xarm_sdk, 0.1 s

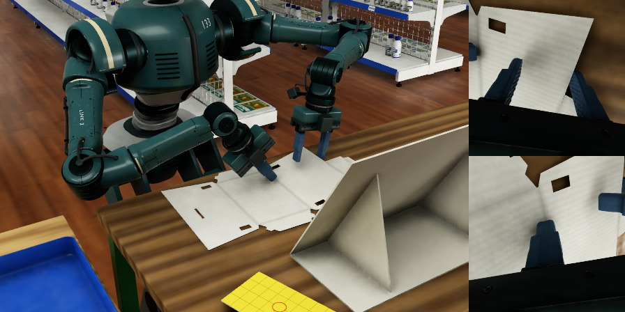R 395 31 15, 12 58 -81, 15 79 59, 0. L 409 145 34, -4 -16 -99, 19 97 -17, 60. Base. Camera 1284 -762 665, -71 55 -45, 62 78 -2
right.set_servo_cartesian([395.5, 30.6, 15.1, 143.8, 0.6, 168.9])
right.set_gripper_position(0)
left.set_servo_cartesian([408.6, 144.8, 34.4, -170.3, -0.5, 168.5])
left.set_gripper_position(466)
base.move(0.0, 0.0, 0.0)

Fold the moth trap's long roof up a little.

right.set_servo_cartesian([395.6, 31.0, 0.3, 145.0, 0.2, 168.8])
left.set_servo_cartesian([408.4, 139.2, 50.4, -165.4, -0.6, 168.5])
left.set_gripper_position(460)
base.move(0.0, -0.2, 0.0)
